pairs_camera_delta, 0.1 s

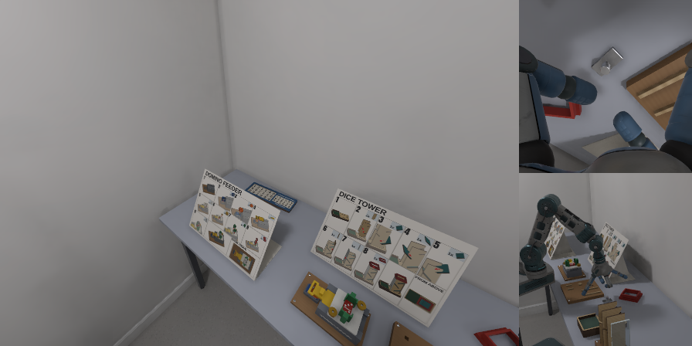R 639 521 456, 8 73 68, -83 -34 45, 31, tips 0 -24 127, 124 0 138, 0 25 128, -124 0 138. Base. Camera 772, 0 -81 -58

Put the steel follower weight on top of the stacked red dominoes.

position x=+4 y=+14 z=+10 rotation rx=+0.1 ry=+0.5 rz=-0.4 grip=-1 index index_x=+0 index_y=+0 index_z=+0 middle middle_x=+0 middle_y=+0 middle_z=+0 ring ring_x=+0 ring_y=+0 ring_z=+0 | base forward=+0 left=+0 turn_left=+0.0
